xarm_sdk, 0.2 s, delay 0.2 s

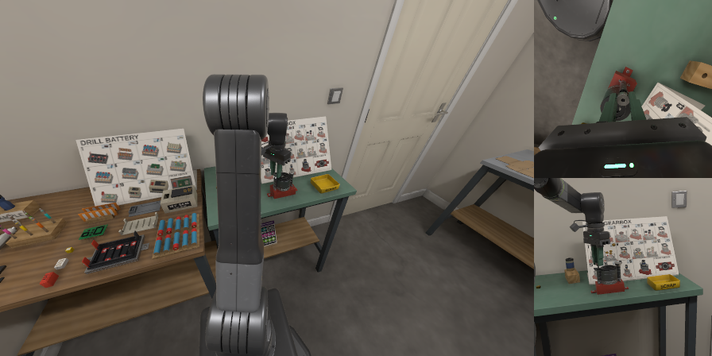R 532 -227 974, 0 0 -100, 83 55 0, 21. Base. Camera -84 -23 1427, 78 -21 -59, -26 -97 0
arm.set_servo_cartesian([532.0, -226.6, 974.0, 179.9, -0.1, 123.7])
arm.set_gripper_position(163)
base.move(0.0, 0.0, 0.0)

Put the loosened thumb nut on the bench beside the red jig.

arm.set_servo_cartesian([532.5, -226.1, 986.6, 179.9, -0.2, 122.6])
arm.set_gripper_position(1)
